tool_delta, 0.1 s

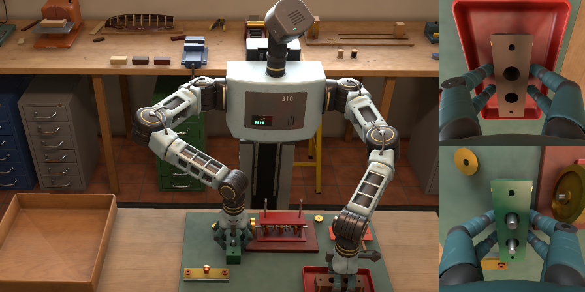R 39 1124 1064, 1 100 0, 100 -1 -2, 34, tips 19 -25 130, 19 25 130, -19 26 130, -19 -25 130. L 327 1122 906, 0 100 0, -5 0 -100, 49, tips 19 32 130, 19 -33 131, -19 -33 131, -19 32 131. Base. Camera 2026, 0 59 81, 100 0 0

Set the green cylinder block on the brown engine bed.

R500500500500500500486t500540476i500445453m500445454r500554454 L500500499500500500506t500503501i500497500m500497500r500503501 B500500500
